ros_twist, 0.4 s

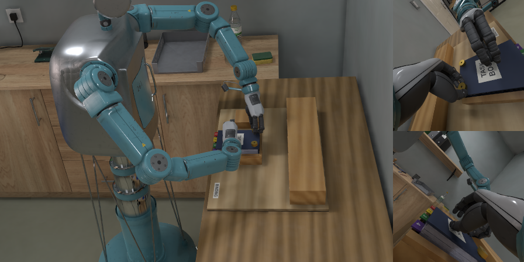R 421 -6 941, 0 71 -70, 0 70 71, 20, tips 15 30 124, 24 64 126, 6 65 125. L 509 41 933, 0 0 -100, -44 90 0, 14, tips 16 -31 124, 24 -60 125, 6 -60 124. Base. Camera 599 -1634 2138, -15 80 -58, 99 11 -10

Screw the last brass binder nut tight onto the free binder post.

right_twist: {linear: {x: 0.000, y: 0.000, z: 0.000}, angular: {x: 0.00, y: 0.00, z: 0.00}}
right_gripper: {position: 0.041}
right_thumb: {thumb_x: -0.002, thumb_y: -0.002, thumb_z: -0.001}
right_index: {index_x: 0.000, index_y: 0.000, index_z: 0.000}
right_middle: {middle_x: 0.000, middle_y: 0.000, middle_z: 0.000}
left_twist: {linear: {x: 0.001, y: -0.004, z: 0.000}, angular: {x: 0.00, y: 0.00, z: -1.07}}
left_gripper: {position: 0.000}
left_thumb: {thumb_x: 0.000, thumb_y: -0.017, thumb_z: -0.007}
left_index: {index_x: -0.001, index_y: 0.008, index_z: -0.003}
left_middle: {middle_x: -0.002, middle_y: 0.009, middle_z: -0.003}
cmd_vel: {linear: {x: 0.000, y: 0.000}, angular: {z: 0.000}}
